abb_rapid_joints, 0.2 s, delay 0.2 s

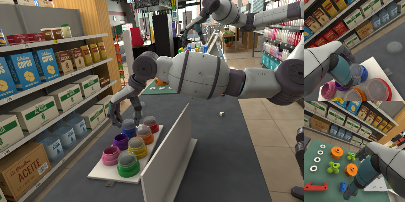R joints 104 22 -67 102 47 -98 67, 763 59 272, 0 0 -100, 100 0 0, 119, tips 21 -14 152, 30 130 154, 6 130 155. L joints 47 56 10 67 49 -69 -5, 695 837 65, 0 0 -100, -94 -34 0, 46, tips 22 -25 153, 30 -92 155, 6 -91 155. Torso joints 466. Base. Camera 179 1320 402, 58 -73 -35, -80 -58 -12
T_ROB_R: MoveAbsJ [103.7,21.9,-67.3,101.6,47.1,-98.1,67.3], vmax, fine, tool0;
T_ROB_R: g_MoveTo 119.0;
T_ROB_R: Set_thumb [21.3,-13.6,151.9];
T_ROB_R: Set_index [29.9,129.6,153.6];
T_ROB_R: Set_middle [5.7,130.3,154.5];
T_ROB_L: MoveAbsJ [47.3,56.1,9.7,67.4,49.0,-69.1,-5.1], vmax, fine, tool0;
T_ROB_L: g_MoveTo 46.2;
T_ROB_L: Set_thumb [21.6,-24.6,153.1];
T_ROB_L: Set_index [29.9,-91.6,154.8];
T_ROB_L: Set_middle [5.6,-90.6,154.5];
Set_torso [465.6];
Set_base [0.0,0.0,0.0];

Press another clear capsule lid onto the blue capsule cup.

T_ROB_R: Set_thumb [21.2,-13.5,151.9];
T_ROB_L: MoveAbsJ [46.6,55.8,10.2,67.5,49.1,-68.2,-5.3], vmax, fine, tool0;
T_ROB_L: g_MoveTo 48.6;
T_ROB_L: Set_thumb [22.1,-24.0,153.1];
T_ROB_L: Set_index [30.0,-92.7,154.8];
T_ROB_L: Set_middle [5.5,-91.7,154.6];
Set_base [-0.1,0.0,0.0];
